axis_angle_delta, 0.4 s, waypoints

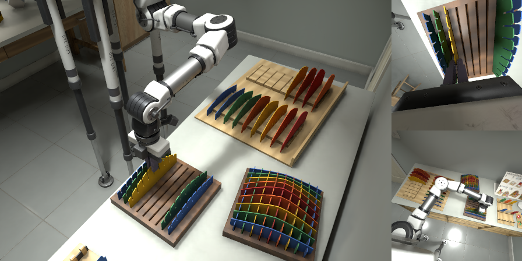R 561 -459 931, 0 1 -100, 100 -7 0, 6. Base. Camera 965 -888 1631, -37 62 -69, 85 52 1

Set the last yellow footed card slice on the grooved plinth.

position: 0.1 0.1 1.6; rotation: -0.99 0.02 0.12 0.1; gripper: 0.8
base: 0.0 0.0 0.0
